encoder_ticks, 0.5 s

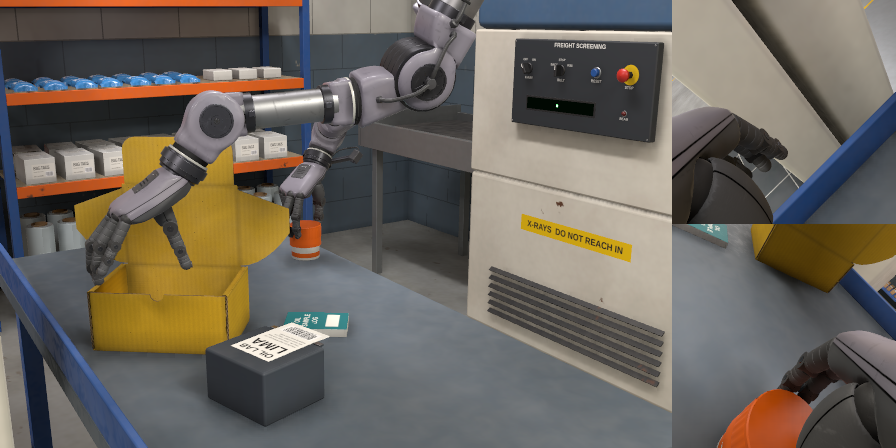R joints -37 24 100 53 -33 -50, 202 -340 65, -1 0 -100, 85 53 0, 59, tips 15 10 124, 24 84 125, 5 85 125, -12 43 56, -28 40 51. L joints 20 -12 65 -15 -49 6, 599 168 178, 0 0 -100, -100 0 0, 96, tips 15 12 123, 26 -105 124, 5 -106 125, -16 -106 122, -40 -102 103. Torso joints 704. Base. Camera 701 1215 505, -33 -91 -26, -94 34 -1
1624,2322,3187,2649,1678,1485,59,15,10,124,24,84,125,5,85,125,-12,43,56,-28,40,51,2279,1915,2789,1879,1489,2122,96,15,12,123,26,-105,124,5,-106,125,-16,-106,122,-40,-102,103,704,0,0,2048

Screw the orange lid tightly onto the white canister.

1607,2152,3108,1943,1833,2331,45,18,49,115,22,63,123,5,64,121,-12,44,55,-28,40,51,2277,1914,2792,1878,1488,2121,96,15,12,123,26,-105,124,5,-106,125,-16,-106,122,-40,-102,103,704,0,0,2048
